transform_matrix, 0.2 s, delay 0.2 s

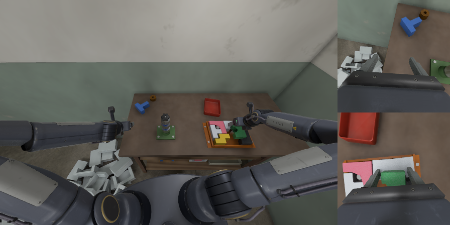R 393 -507 63, 41 -7 -91, -17 -99 0, 77. L 472 178 117, 64 -3 -77, -5 -100 0, 90. Camera 47 -14 700, 63 -10 -77, -17 -99 0
right matrix: 0.898 -0.166 0.407 0.393 -0.150 -0.986 -0.070 -0.507 0.413 0.002 -0.911 0.063; gripper: 0.077
left matrix: 0.766 -0.049 0.641 0.472 -0.036 -0.999 -0.034 0.178 0.642 0.003 -0.767 0.117; gripper: 0.090

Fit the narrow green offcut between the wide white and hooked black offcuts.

right matrix: 0.964 -0.166 0.206 0.394 -0.161 -0.986 -0.039 -0.507 0.209 0.004 -0.978 0.087
left matrix: 0.766 -0.049 0.641 0.472 -0.035 -0.999 -0.034 0.178 0.642 0.004 -0.767 0.117
